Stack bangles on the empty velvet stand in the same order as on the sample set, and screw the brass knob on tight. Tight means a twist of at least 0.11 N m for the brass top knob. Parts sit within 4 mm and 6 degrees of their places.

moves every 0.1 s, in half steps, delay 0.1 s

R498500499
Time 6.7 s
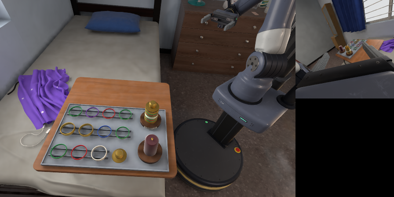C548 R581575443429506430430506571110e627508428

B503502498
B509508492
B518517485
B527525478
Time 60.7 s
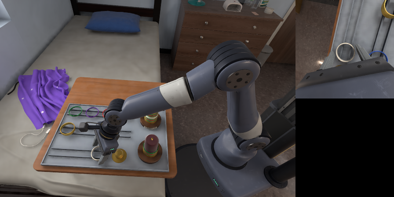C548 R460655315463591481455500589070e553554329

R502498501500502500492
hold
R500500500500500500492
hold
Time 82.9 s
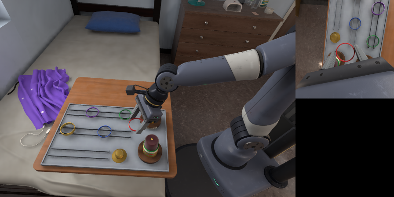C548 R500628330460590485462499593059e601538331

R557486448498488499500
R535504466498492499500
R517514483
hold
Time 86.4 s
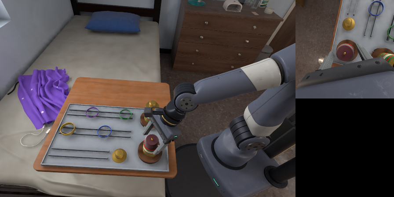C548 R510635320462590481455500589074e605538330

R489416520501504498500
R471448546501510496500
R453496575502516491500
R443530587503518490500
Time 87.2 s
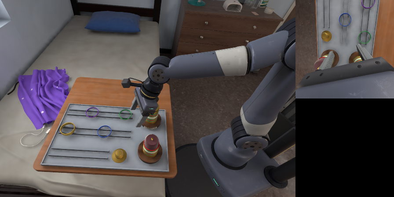C548 R492633348469595491475501597074e584540335

R445544584505520491500
R455554572503516493500
R470564550501510496500
R484558526501506498500
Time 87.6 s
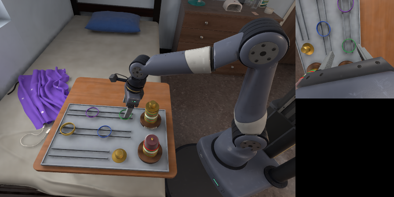C548 R482645363475597496486501599074e568547343

R494542508
R500524500
hold
hold
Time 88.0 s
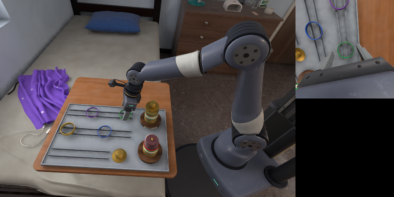C548 R481651364474597497488500599074e564548344

hold
hold
hold
R503500500
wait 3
R500510500
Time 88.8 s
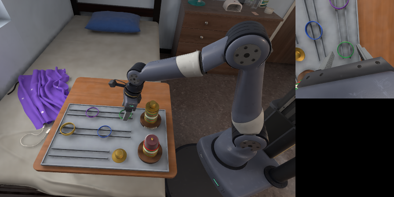C548 R482651364474597497488500599074e564548344

R498520499
R498524499
R500520500500502500496
R500512500
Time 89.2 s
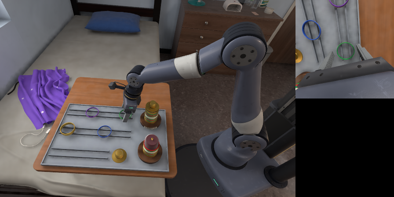C548 R481655364475597497488500599074e562550345

hold
R500500500
R502500501500500500492
hold
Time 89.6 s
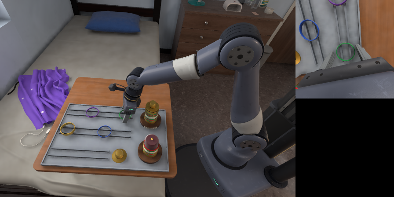C548 R481656364475597497489500599066e561550345

R501500498500500500492
hold
hold
R502498501
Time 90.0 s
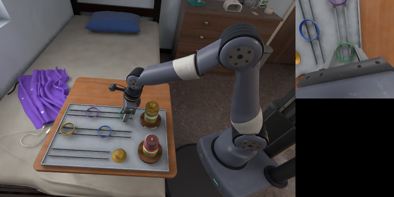C548 R481656364475597497489500599059e561550345

R502498501500500500493
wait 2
R501480498
R503458497500498500504
R510436488500496500500
R517422475500494500500
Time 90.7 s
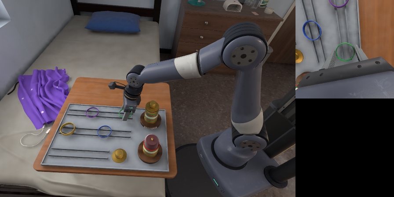C548 R482650364475597497488500599059e566547343

R528420458500492500500
R537432445500488500500
R545450434500484500500
R550462425498482499500
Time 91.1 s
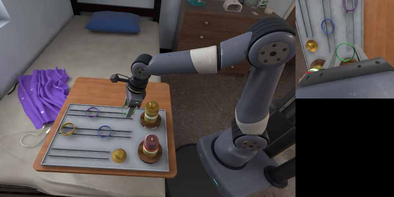C548 R488635354474597496480499598059e579542337

R553472422498482499500
R553476422498482499500
R551476420497482500500
R550478422497482500500
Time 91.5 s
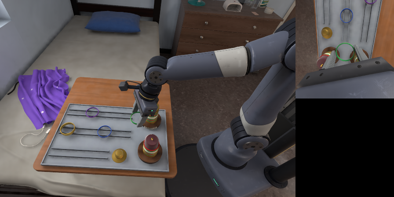C548 R499628336475597492467500594059e593538332

R549482426500482500500
R544490435500484500500
R529504457498490499500
R516514477
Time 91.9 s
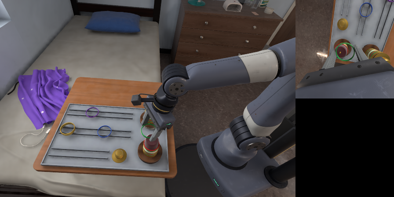C548 R509625323476596489457499590059e601538330

R505512491498498499500
hold
hold
hold
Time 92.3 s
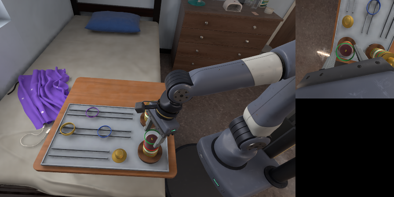C548 R511627320477597488455500589059e602538330

hold
R502516501
R502530501
R502536501
R500534500
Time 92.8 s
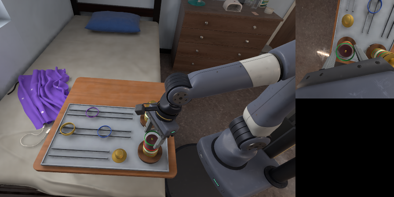C548 R511632320477597488455500589059e600538330

R500530500
R502524501
R502512501
R500504500
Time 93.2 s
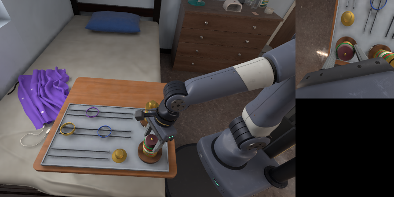C548 R511638320477597488455500589059e597538330

hold
hold
R500498500500500500515
hold
hold
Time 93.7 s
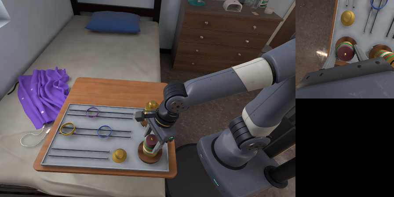C548 R511638320477597488455500589067e597538330

R502500501
hold
hold
hold
R499478502
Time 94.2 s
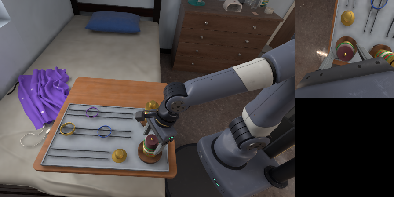C548 R511638320477597488455500589074e597538330

R495456503
R471450507500500503500
R443460513499500504500
R420488520496500505500
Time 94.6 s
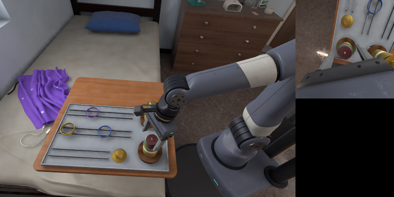C548 R508631320476596488455500589074e599538330

R403514525496500505500
R398528526498500506500
R395530526497500507500
R396528527497500507500
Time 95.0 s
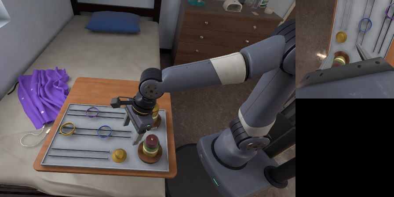C548 R486632326472595485454500589074e576542332

R396528527497500507500
R398526526498500509500
R399526524498500509500
R399528524495502509500
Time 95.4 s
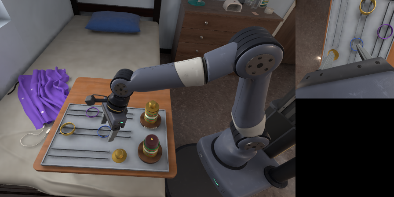C548 R463639331468593483454500589074e557551335

R399528527495502509500
R396526527498500509500
R398526526498500509500
R404524523497500507500
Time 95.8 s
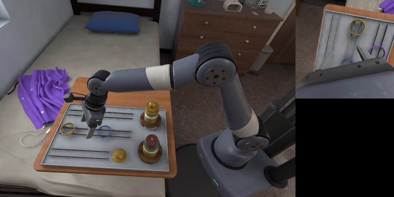C548 R441645337463591481455500589074e540565339

R411522521497500507500
R435516514
R458510510499500504500
R481502505
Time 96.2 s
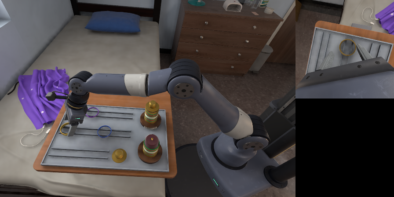C548 R424650341460589479454500589074e529580342

hold
R500498500
hold
R500500500
R501508498
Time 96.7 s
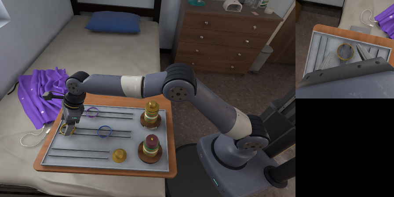C548 R422650341459589479454500589074e528581342

R503516497500502500500
R503520497
R501516498500500500496
R501510498
